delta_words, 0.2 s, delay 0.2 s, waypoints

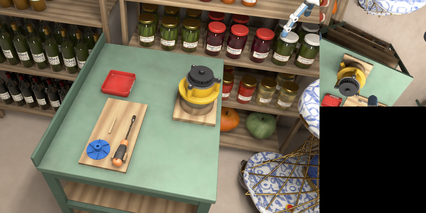R 469 466 770, 10 99 3, -25 6 -97, 142, tips 0 -82 147, 71 41 147, -71 41 147. Base. Camera 879, 2 73 68, 100 -3 0

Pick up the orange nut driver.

R right 12 down 5 near 64 tipaway 1 cw 8 tipright 3
